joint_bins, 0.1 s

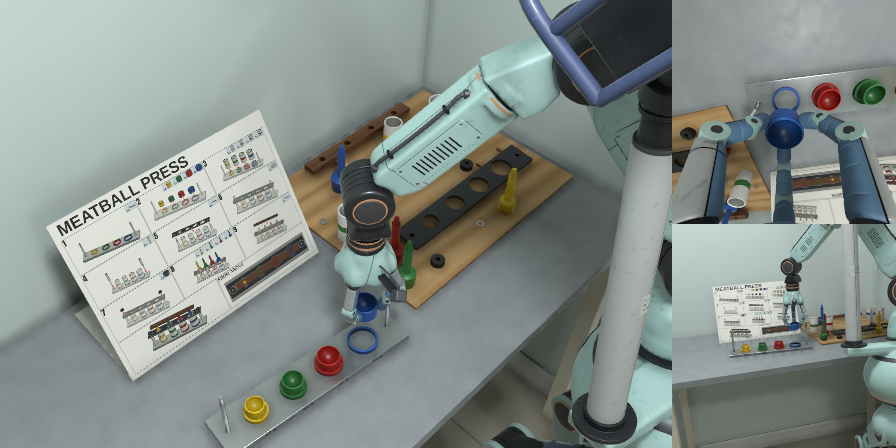R joints -56 24 107 -11 45 4, 248 388 116, -1 -1 -100, 51 86 -1, 38, tips 0 -26 146, 23 14 146, -24 14 146. Torso joints 239. Base. Camera -393 835 1128, 59 -36 -73, -53 -85 0

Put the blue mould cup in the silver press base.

128 133 130 125 121 129 41 128 128 128 128 128 128 128 128 128 128 128 128 128
